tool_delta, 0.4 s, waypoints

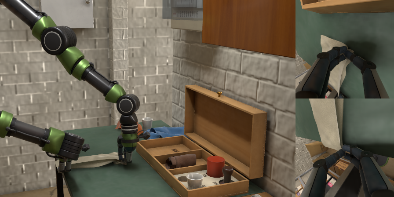R -311 562 1323, -21 82 54, 29 57 -76, 0, tips 0 -7 145, 12 3 146, -12 3 147. L -93 562 1407, -20 85 50, 30 53 -79, 0, tips 0 8 145, 12 -3 147, -12 -2 147. Base. Camera 586, 0 23 97, 100 0 0

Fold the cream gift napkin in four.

R500479492486500500500t500524486i500483491m500480489 L501481492487500500500t500475486i500519490m500520489 B500500500
